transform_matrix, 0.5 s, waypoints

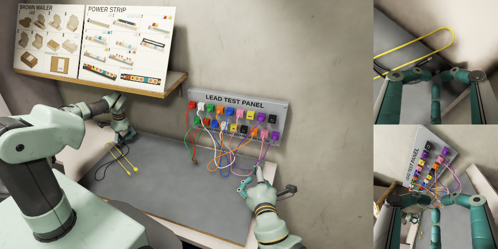R 544 -168 183, 84 53 -12, -10 -6 -99, 22, tips 0 -19 133, 17 9 132, -16 10 133. L 574 526 34, 2 14 -99, 16 98 14, 20, tips 0 18 132, 15 -9 133, -16 -9 132. Base. Camera -52 -350 799, 66 50 -56, 57 -82 -6
right matrix: 0.532 -0.104 0.841 0.544 -0.847 -0.064 0.528 -0.168 -0.001 -0.993 -0.122 0.183; gripper: 0.022; thumb: 0.000 -0.019 0.133; index: 0.017 0.009 0.132; middle: -0.016 0.010 0.133
left matrix: -0.986 0.164 0.019 0.574 0.165 0.977 0.136 0.526 0.004 0.137 -0.991 0.034; gripper: 0.020; thumb: 0.000 0.018 0.132; index: 0.015 -0.009 0.133; middle: -0.016 -0.009 0.132
base: 0.000 0.000 0.000

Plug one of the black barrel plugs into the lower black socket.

right matrix: 0.532 -0.103 0.841 0.543 -0.847 -0.064 0.528 -0.169 -0.001 -0.993 -0.121 0.183; index: 0.016 0.010 0.133; middle: -0.017 0.010 0.133
left matrix: -0.988 0.154 0.023 0.574 0.156 0.978 0.140 0.531 -0.001 0.141 -0.990 0.012; gripper: 0.013; thumb: 0.000 0.014 0.132; index: 0.012 -0.007 0.133; middle: -0.012 -0.007 0.132
base: 0.000 -0.001 0.000
